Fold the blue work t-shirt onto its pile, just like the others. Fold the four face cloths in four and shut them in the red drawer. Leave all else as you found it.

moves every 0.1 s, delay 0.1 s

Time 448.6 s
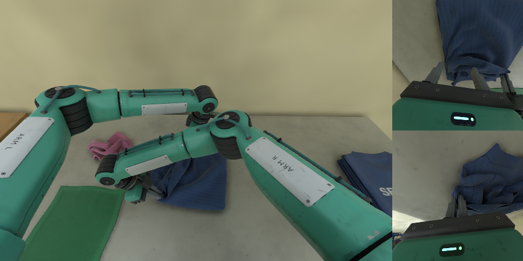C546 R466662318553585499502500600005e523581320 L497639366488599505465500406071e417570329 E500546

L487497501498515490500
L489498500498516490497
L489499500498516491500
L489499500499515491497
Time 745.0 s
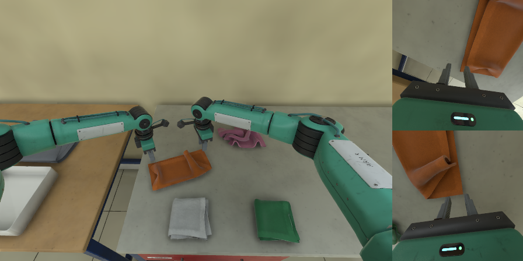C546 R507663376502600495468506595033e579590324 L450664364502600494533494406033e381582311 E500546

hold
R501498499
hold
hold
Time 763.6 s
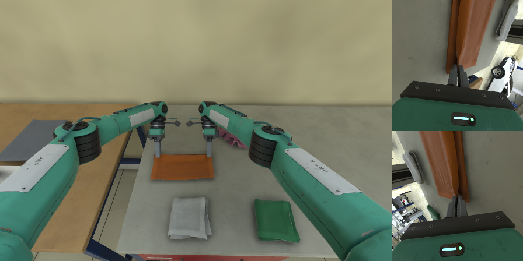C546 R515667366499572431500569572003e551597322 L456667365500572431499431428004e421593324 E500546

hold
R500498496499500500500
hold
R501498496 L500498497
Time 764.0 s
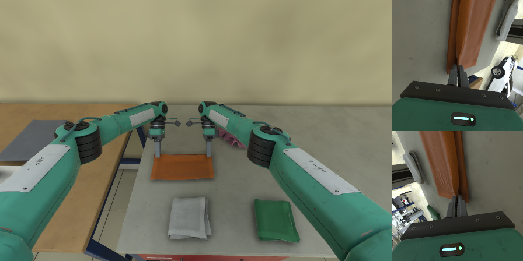C546 R515667366499572430499570572003e550597322 L456667366500572431499431428004e421593324 E500546

hold
hold
hold
R501500498 L501500499
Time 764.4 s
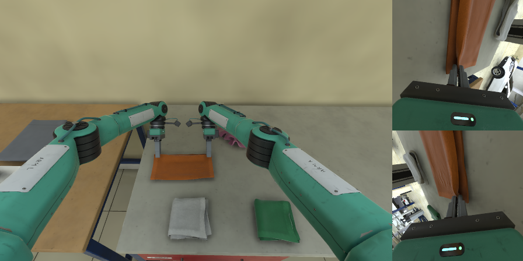C546 R515667366500572430500570572003e550597322 L456667365500572431499431428004e420593324 E500546

R501501500500500500510 L501501501500500500510
R500500499501500499506 L500500501501500500505
R501497497503500499506 L499498500502500500504
R503497497503500500500 L500497500502500501500
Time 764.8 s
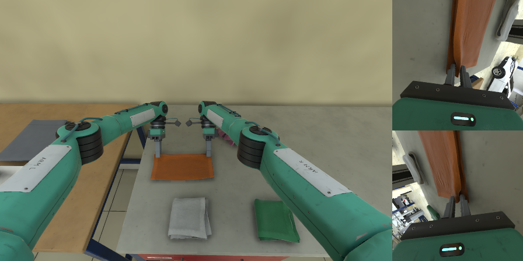C546 R515667367500572431500569572012e543596321 L457667366500573431499431427010e422593324 E500546

R504497499504500500500 L502496501503500501500
R501495505508501500500 L501494507507500500500
R500493512512500500504 L499493513512500500504
R500490515514500500500e519487506 L500491516515500500500e489485501
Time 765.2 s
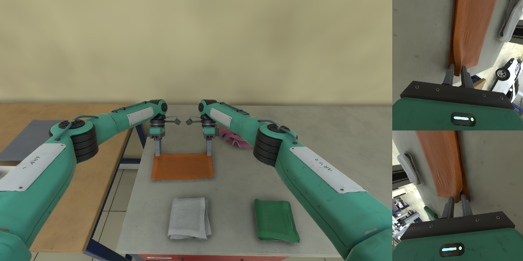C546 R515666369500578437501563578022e555596323 L456666368500577437500437423022e419591324 E500546

R500489514515500500500 L500489514515499500500e485484502
R502485509514500501500 L499485509514495502500
R502482502513500501504 L500481501512491504504
R503477498512500501500 L499476497512489505500
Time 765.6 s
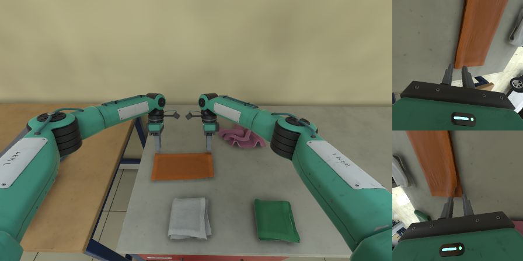C546 R516660374500590456501544590026e571590325 L456660374500590456506456410026e407583323 E500546

R504475496512500500500 L498475496512489505500
R504475496512500500500 L499478495512489504500
R505479496511500500500 L499484494511488504503
R506483498508500501500 L499491495507486503500
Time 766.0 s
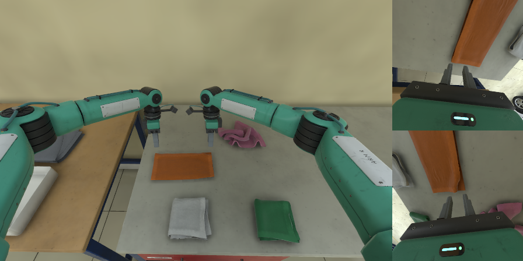C546 R517652373501596471501529596026e582586325 L456652372500596470522471407029e397577321 E500546

R508486499505500501503 L499497495504484502500e491496496
R510488500504500500500 L500500495502483501500
R512489499503500500500 L499499494502482501500
R514488499503500500500 L499499493502482501500
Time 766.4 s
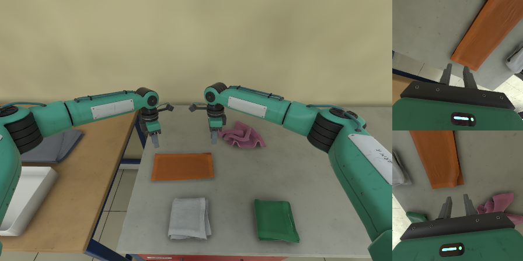C546 R520647373500598479501521598029e589582323 L455652371503597477544478413029e391575319 E500546

R517488499503500500500e516490497 L499498493502482502503
R519489500504500500500 L500499493502482502500
R521490500504500500500 L500499492502482501500
R522490500503500500500 L500499492502482501500
